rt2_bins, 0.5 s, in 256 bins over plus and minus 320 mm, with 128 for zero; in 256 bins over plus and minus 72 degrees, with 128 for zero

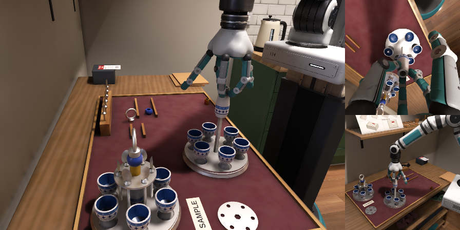R 553 151 220, 0 0 -100, 23 97 0, 22, tips 0 -18 147, 89 -29 145, 12 16 147, -11 15 147, -97 -32 142. Base. Camera 937 601 431, -42 -79 -45, -89 45 4

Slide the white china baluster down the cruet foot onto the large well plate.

0 128 128 93 128 128 128 243 128 128 128 128 128 128 128 128 128 128 128 128 128 128 128 128 128 128
